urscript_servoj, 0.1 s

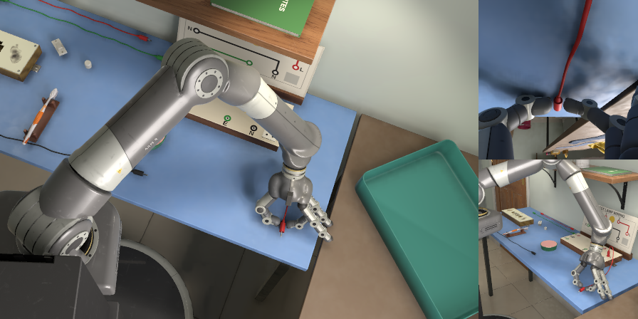R joints 41 63 -28 91 -16 54 29, 204 -511 7, -51 0 -86, -16 -98 9, 16, tips 0 -21 157, 30 122 160, 0 18 160, -30 121 160. Torso joints 769. Base. Camera -256 -244 1410, 42 -9 -90, 1 -99 11
servoj([0.7140, 1.0954, -0.4819, 1.5848, -0.2771, 0.9476, 0.5100])
rq_move(229)
set_thumb([0.000, -0.021, 0.157])
set_index([0.030, 0.122, 0.160])
set_middle([0.000, 0.018, 0.160])
set_ring([-0.030, 0.121, 0.160])
set_torso([0.769])
set_base([0.000, 0.000, 0.0000])

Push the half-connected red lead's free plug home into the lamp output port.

servoj([0.7142, 1.1026, -0.4826, 1.5799, -0.2764, 0.9439, 0.5142])
rq_move(241)
set_thumb([0.000, -0.019, 0.158])
set_index([0.030, 0.125, 0.156])
set_middle([0.000, 0.013, 0.160])
set_ring([-0.030, 0.125, 0.156])
set_base([0.000, 0.000, -0.0002])
